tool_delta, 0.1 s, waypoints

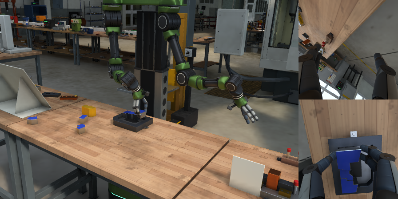R -30 639 1660, 21 96 -19, -56 -4 -83, 51, tips 0 -34 145, 12 36 147, -12 31 147. L 582 595 1453, 46 77 -45, 11 46 88, 126, tips 0 75 145, 12 -74 147, -12 -74 147. Base. Camera 1621, 1 32 95, 100 -2 0

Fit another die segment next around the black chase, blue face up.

R496499513500501500486t500529491i500475494m500476493 L500500500499501500500 B500500500
